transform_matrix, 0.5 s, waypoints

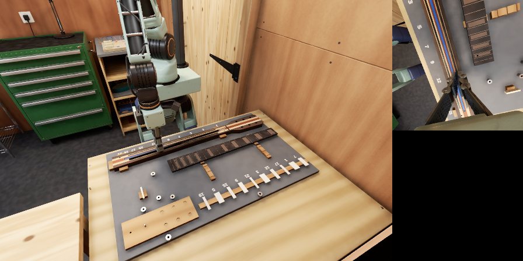R 353 -150 57, 1 3 -100, 100 -6 0, 3. Base. Camera 879 -261 561, -69 35 -64, 46 89 -1
matrix: 0.055 0.998 0.006 0.353 0.998 -0.055 0.028 -0.150 0.029 0.004 -1.000 0.057; gripper: 0.003
base: 0.000 0.000 0.000

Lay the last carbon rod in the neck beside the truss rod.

matrix: 0.055 0.998 0.005 0.353 0.998 -0.055 0.019 -0.151 0.020 0.004 -1.000 0.051; gripper: 0.000
